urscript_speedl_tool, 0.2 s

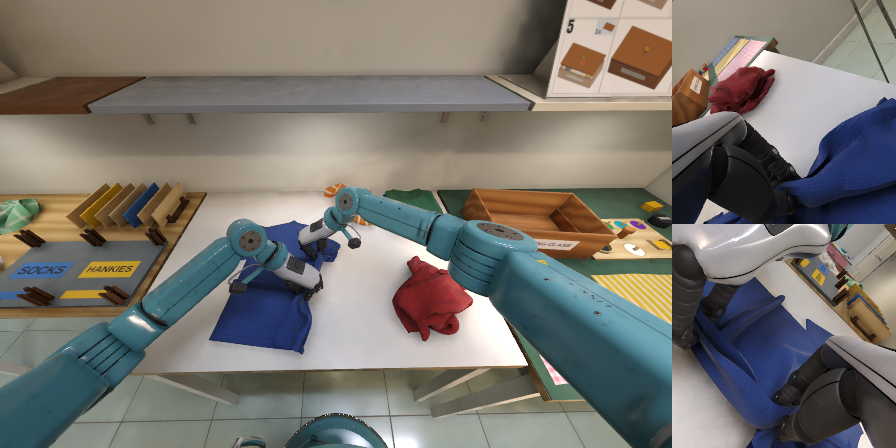R -62 531 387, 0 100 0, -100 0 3, 0, tips -1 36 123, 20 40 121, 5 50 127. L -75 531 265, 0 100 0, -100 0 10, 0, tips 6 -35 124, 21 -47 125, 1 -53 127. Base. Head -1 46. Camera 1340, 0 72 70, 100 0 0

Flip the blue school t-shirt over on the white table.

speedl(in_tool([0.062, 0.022, 0.000, 0.00, 0.00, 0.00]), a=5) # right
rq_move(255) # right
set_thumb([0.000, 0.000, 0.000]) # right
set_index([0.000, 0.000, 0.000]) # right
set_middle([0.000, 0.000, 0.000]) # right
speedl(in_tool([0.085, -0.003, 0.000, 0.00, 0.00, 0.00]), a=5) # left
rq_move(255) # left
set_thumb([0.000, 0.000, 0.000]) # left
set_index([0.000, 0.000, 0.000]) # left
set_middle([0.000, 0.000, 0.000]) # left
set_base([0.000, 0.000, 0.00])
set_head([0.00, 0.00])
